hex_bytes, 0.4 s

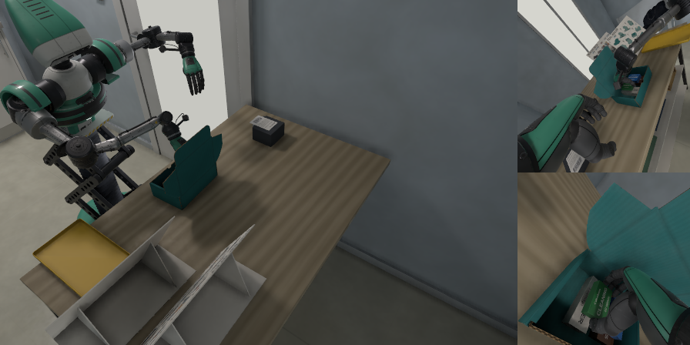R -309 1033 1131, -11 98 -18, 85 0 -53, 60, tips 15 9 124, 21 83 125, 3 84 126, -12 77 122, -27 79 109. L -306 845 1435, 5 99 -16, -32 17 93, 50, tips 14 -15 124, 21 -79 125, 4 -80 125, -13 -80 122, -27 -82 109. Base. Camera 1931, -1 69 73, 100 1 0

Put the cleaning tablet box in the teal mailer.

82F8038FA80080080087B8008008008008008008008008008008008008008008008008008008008008007AB800800800800800800800800800800800800800800800800800800
